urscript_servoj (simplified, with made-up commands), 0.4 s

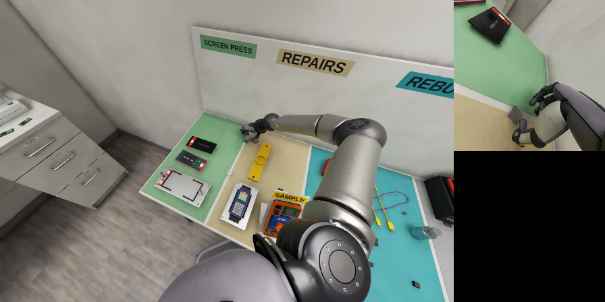R joints 105 61 42 85 108 20 171, 554 -304 22, 0 0 -100, 93 36 0, 17, tips 14 19 91, 14 60 92, 5 37 63, -8 34 55. Torso joints 804. Base. Head -21 55. Camera 118 -28 626, 54 -20 -82, -35 -94 0
servoj([1.8288, 1.0681, 0.7412, 1.4809, 1.8881, 0.3468, 2.9852])
rq_move(200)
set_thumb([0.014, 0.019, 0.091])
set_index([0.014, 0.060, 0.092])
set_middle([0.005, 0.037, 0.063])
set_ring([-0.008, 0.034, 0.055])
set_torso([0.804])
set_base([0.000, 0.000, 0.0000])
set_head([-0.3616, 0.9584])

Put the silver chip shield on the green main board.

servoj([1.7832, 1.0492, 0.7406, 1.4641, 1.8935, 0.3048, 2.9824])
set_thumb([0.013, 0.019, 0.091])
set_middle([0.005, 0.037, 0.062])
set_base([0.000, 0.000, -0.0001])
